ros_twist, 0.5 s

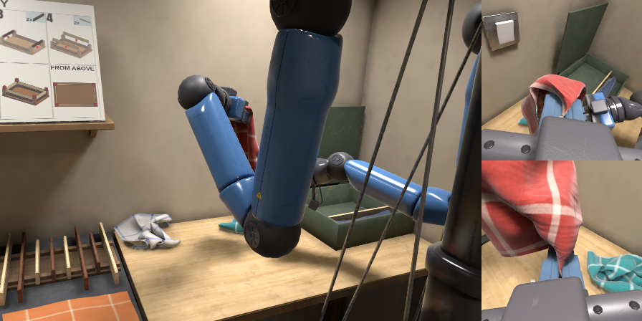R 498 29 195, 64 68 -35, 75 -66 9, 7. L 484 105 387, 56 -77 -32, -81 -59 0, 7. Base. Camera -424 577 549, 85 -45 -26, -45 -89 5

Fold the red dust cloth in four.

right_twist: {linear: {x: -0.005, y: -0.088, z: 0.086}, angular: {x: -0.57, y: -0.23, z: 0.04}}
right_gripper: {position: 0.005}
left_twist: {linear: {x: -0.010, y: 0.035, z: -0.063}, angular: {x: 0.08, y: 0.06, z: 0.06}}
left_gripper: {position: 0.008}
cmd_vel: {linear: {x: 0.000, y: 0.000}, angular: {z: 0.000}}
